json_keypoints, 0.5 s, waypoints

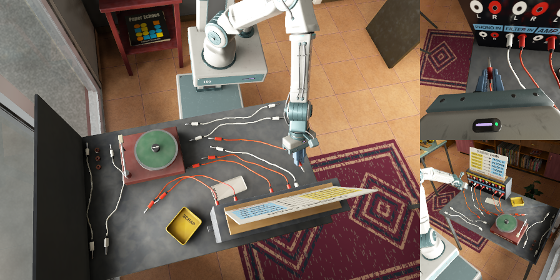R 625 226 79, 54 17 -82, 29 -96 -1, 11. Camera 882 -194 1020, -37 9 -93, 12 99 5
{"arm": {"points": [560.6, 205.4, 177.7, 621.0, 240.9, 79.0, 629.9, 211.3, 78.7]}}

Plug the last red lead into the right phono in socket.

{"arm": {"points": [602.3, 222.6, 174.2, 669.2, 241.3, 75.8, 671.3, 221.2, 75.5]}}
